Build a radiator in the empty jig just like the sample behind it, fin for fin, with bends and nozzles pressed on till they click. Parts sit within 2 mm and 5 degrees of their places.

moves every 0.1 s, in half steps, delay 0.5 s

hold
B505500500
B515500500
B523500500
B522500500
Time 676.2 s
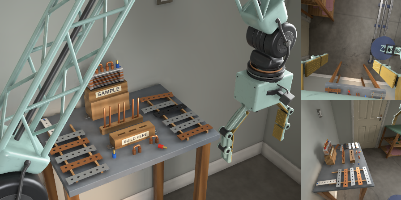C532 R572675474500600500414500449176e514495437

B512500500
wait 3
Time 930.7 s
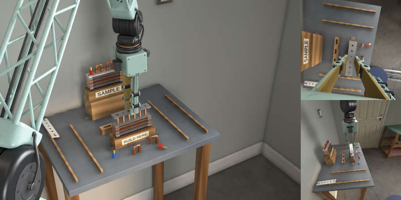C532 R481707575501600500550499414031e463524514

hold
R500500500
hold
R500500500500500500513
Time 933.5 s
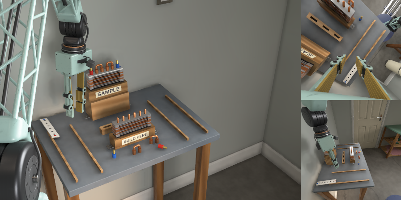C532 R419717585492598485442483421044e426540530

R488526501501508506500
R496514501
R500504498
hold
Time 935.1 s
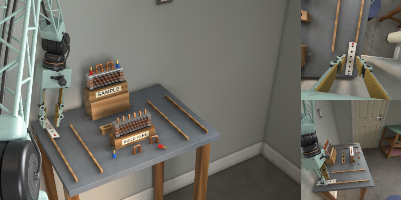C532 R395737592483597484417478449044e415557539

R502484500502502500500
R508466498502506500500
R534450494500520498500
R563442487497534495500
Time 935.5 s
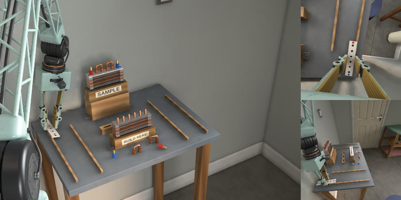C532 R394738592484598485417478449031e415557539

R582444482497542495500
R592450482498546492500
R597456483498550490500
R596458481496552491500
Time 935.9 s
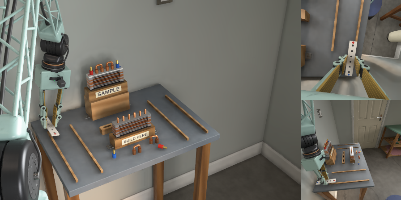C532 R396733591484598487415479452031e417551536

R598460480495554489500
R598462480495554489500
R598464480495554489500
R600466480497554488500
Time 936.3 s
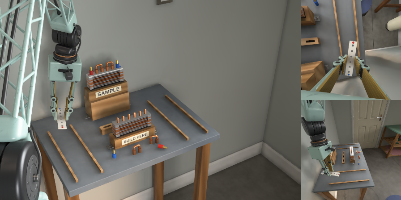C532 R414722588484598493403483482031e430538529

R601468482497556488500
R600468480497554488500
R603472481495552489500
R602474479495550489500
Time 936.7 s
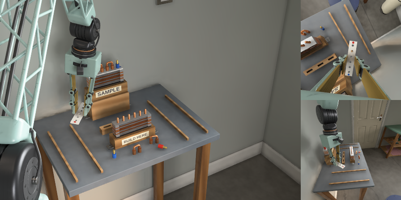C532 R435713584487599497403488523031e442529522

R600482480497546488500
R594490481497542488500
R569504487498530490500
R541518492499518494500
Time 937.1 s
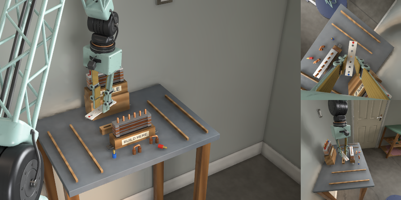C532 R457706580492600500420493560031e454522515

R516520498499510494500
R504512499
R500506500
hold
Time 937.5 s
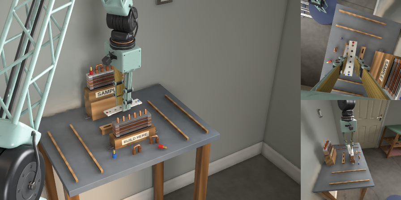C532 R478702575498600501445498583031e463520511

hold
hold
R500508500
R498518500
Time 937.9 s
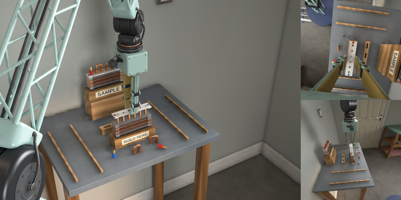C532 R481705575500600500450500587031e463522512

R498526500
R500526500
R500524500
R500520500
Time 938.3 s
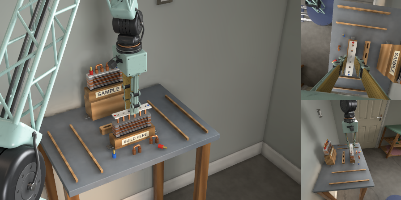C532 R481706575500600500450500586031e464523513

R500512500
hold
hold
R500500500500500500513
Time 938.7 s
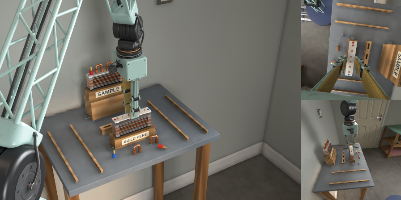C532 R481712575500600500450500586031e464526516

hold
hold
hold
hold
hold
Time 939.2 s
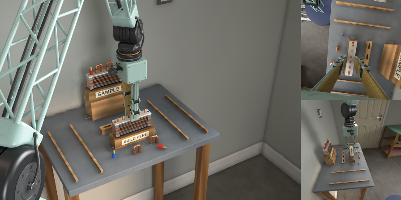C532 R481713575500600500450500586031e465527516

R500492500
R500478500
R502458500500502500478
R502442500500508500500
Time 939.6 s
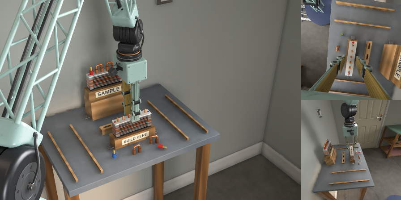C532 R481713575500600500450500586044e465527516

R515438492498516500500
R533450484498524500500
R556482474499534502500
R570518467500544502500
R580546464500550500500
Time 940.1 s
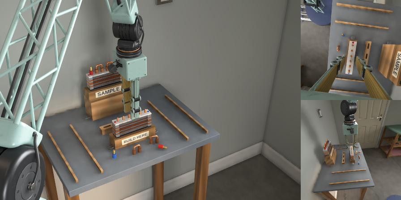C532 R481707575500600500451500587043e463522512

R578558465498552499500
R570566467500552498500
R566572468500552498500
R558576469500548498500
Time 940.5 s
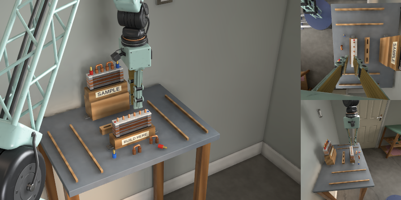C532 R490699570500600500471500596022e470518506

R550580476500542498500
R536570485501534496500
R519552491501522496500
R505532497501510496500
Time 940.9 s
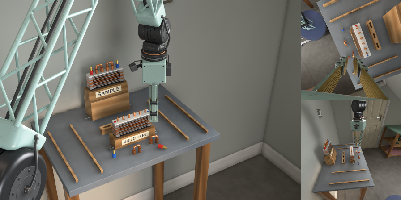C532 R506712563499600500510500600022e484527509

R500516500
R498508500
R498502500
hold
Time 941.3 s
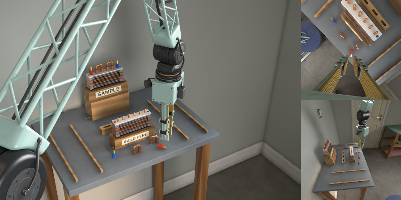C532 R515728558499600499538501592022e493538513

R500500500500500500500
R500500500
hold
R500508500
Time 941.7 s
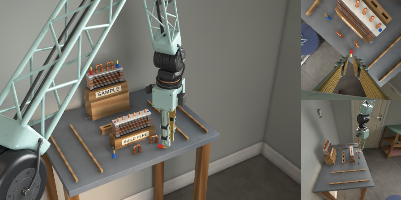C532 R516731558500600500541500591022e493540514

R500522500
R500532502500502500500
R500534502
R498528500
R498518499
R500508500502500500478
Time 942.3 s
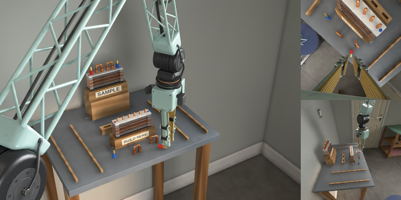C532 R516732558500600500541500591022e493541515

hold
hold
hold
hold
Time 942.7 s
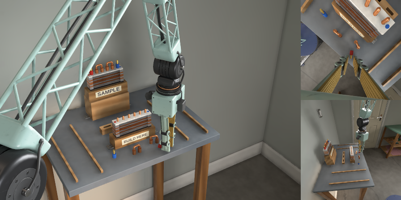C532 R515739558500600499542501591022e495546518

R500500500
R500492500498500500500
R500476500498500499500
R492464500492498494500
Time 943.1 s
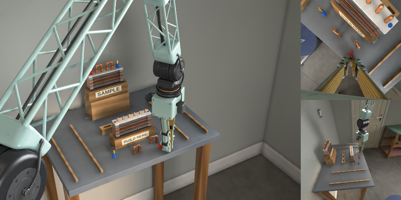C532 R515740558500600500542500591007e495546518

R482458500483496488500
R478458503475494481500
R477454506470494478500
R466450506466494471500
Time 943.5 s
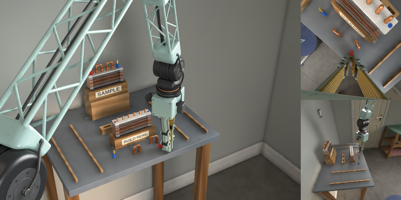C532 R516739558500600500541500591007e494545517

R455450509462492462500
R445450511462490454500
R443452512465490447500
R441452510470490443500
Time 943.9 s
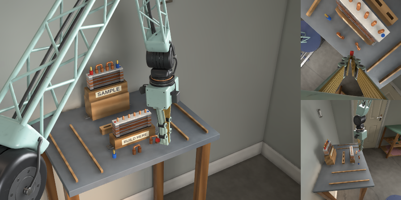C532 R512729559509599489539507592007e482540520

R439454513473488439500
R435454514474486436500
R433458514478486433500
R430458515484484432500
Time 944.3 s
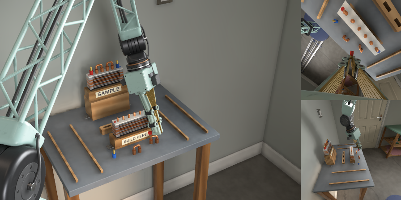C532 R502718560534588467537519591007e457544530

R426460516490482432500
R422464517495480435500
R418472518497480437500
R428488515499482445500
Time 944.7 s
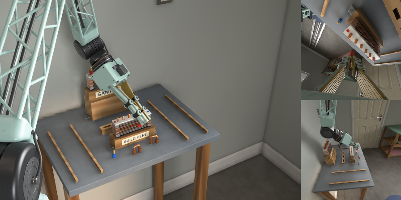C532 R489708563568561459538519591007e428557540

R453510509499486461500
R480522503499492478500
R494518499500496490500
R498510500
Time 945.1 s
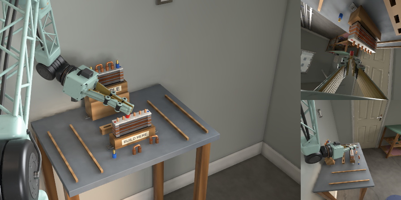C532 R473700566591523467533507594007e401576545

hold
hold
R500500500
hold
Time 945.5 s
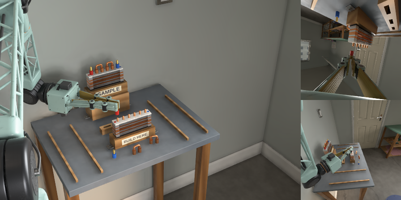C532 R464701568597501474526500597007e393592547

R500504500
R500512502498500499500
R500520502
R500524502
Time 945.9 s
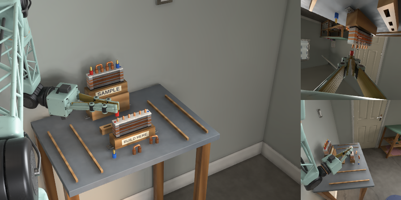C532 R464702568597501475525500597007e392592547

R500524500
R500522500
R500518500500498502500
R500516500
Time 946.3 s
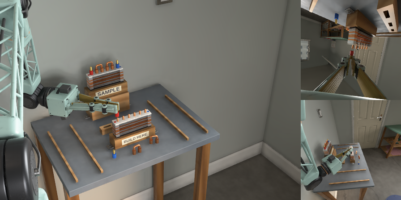C532 R464704568597500475525501597007e393595548

R500516500
hold
R502510500
R502502500
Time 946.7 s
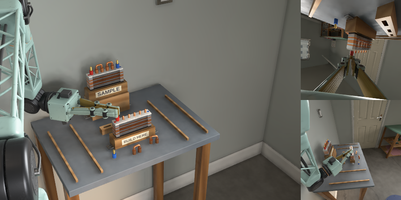C532 R464709568597499475525501597007e392599549

R500496500
R500490500
R500488500
hold
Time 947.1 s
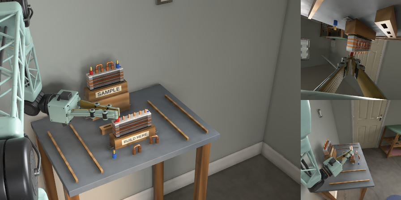C532 R464709569597499475525500597007e392600549

hold
R500500500500502498500
hold
hold
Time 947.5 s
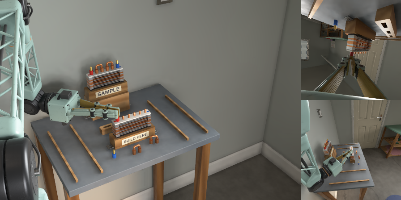C532 R464708569597500476524501597007e392597548

R500504500
R500510500500500500513
hold
hold
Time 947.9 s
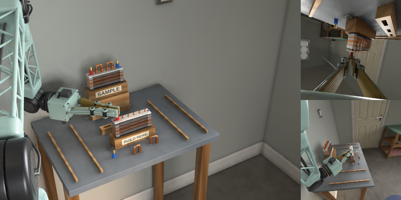C532 R464708569597500475525501597007e392597549

hold
R498500500
R484500504
R473498507
